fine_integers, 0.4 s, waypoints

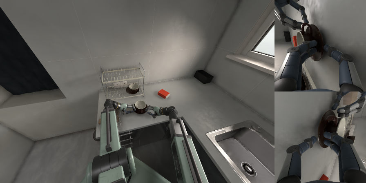R 532 221 41, 7 79 -61, 8 61 79, 18, tips 0 -18 145, 12 17 146, -12 17 147. L 472 349 40, 57 -56 -60, -49 36 -79, 18, tips 0 18 146, 12 -17 147, -12 -17 147. Camera 32 44 745, 65 38 -66, 51 -86 0
53216,22086,4055,1669,27943,13667,1796,0,-1817,14516,1151,1690,14643,-1152,1689,14667,47152,34917,3998,-10977,23239,-12013,1782,0,1809,14568,1152,-1692,14657,-1152,-1673,14662

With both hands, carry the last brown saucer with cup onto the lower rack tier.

53265,24047,2895,1632,27451,14589,1817,0,-1747,14543,1152,1643,14655,-1151,1765,14589,48458,33627,2886,-10729,22604,-12755,1790,0,1805,14573,1151,-1706,14654,-1152,-1643,14677
